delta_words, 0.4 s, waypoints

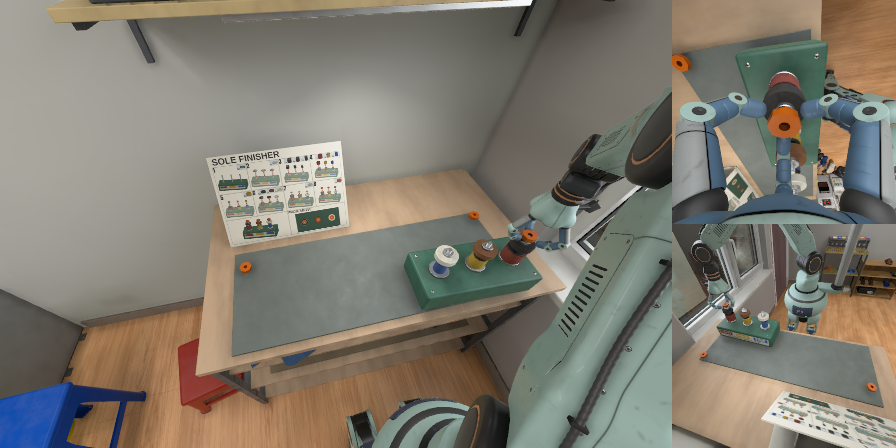R 504 545 413, 0 100 0, -44 0 -90, 42, tips 0 -30 132, 25 14 132, -25 14 132. Base. Camera 1534, 0 76 65, 100 0 0

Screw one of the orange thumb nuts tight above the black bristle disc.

R right 0 ccw 12 open 2t500499500i501501500m500501500 B499500500
